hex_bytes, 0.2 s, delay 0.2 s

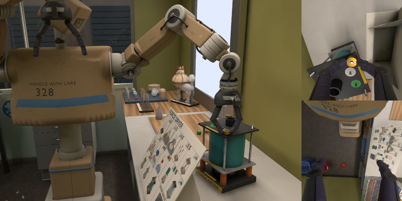R -287 52 823, 0 100 0, 99 0 17, 126, tips 0 -74 146, 0 74 147. L 259 335 843, 1 100 0, -99 1 -11, 20, tips 0 18 145, 0 -18 146. Base. Camera 576, 0 26 97, 100 2 0

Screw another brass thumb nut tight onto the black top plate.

8008008008008008000008008008008008008008017FD8048017FF809B8A8008398088007C1803800800800
